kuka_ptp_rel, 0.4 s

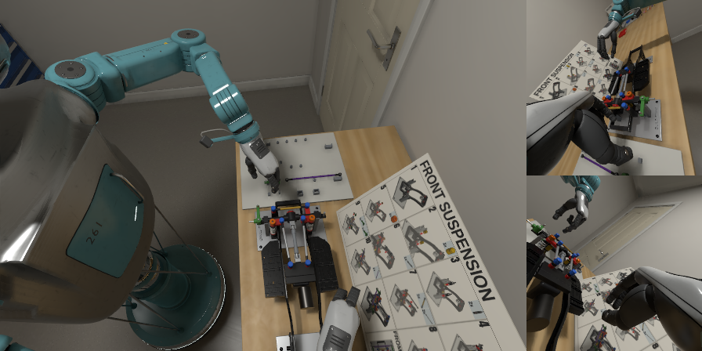R joints 49 19 -13 71 82 -68 -66, 631 -144 145, 35 45 -82, 29 79 55, 12, tips 15 33 124, 21 60 125, 4 60 125. L joints 79 54 -76 121 63 -61 30, 462 145 137, -1 0 -100, -77 64 0, 35, tips 15 -12 124, 15 -81 125, 6 -43 74. Torso joints 322. Base. Camera 507 -228 732, -7 55 -83, 100 4 -6

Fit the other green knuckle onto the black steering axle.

R: PTP_REL {A1 -0.02, A2 0.01, A3 0.00, A4 0.06, A5 -0.01, A6 0.01, A7 0.03}
R: GRIP(11.9)
L: PTP_REL {A1 -3.02, A2 2.18, A3 0.59, A4 3.03, A5 -11.10, A6 -5.60, A7 17.54}
L: GRIP(35.5)
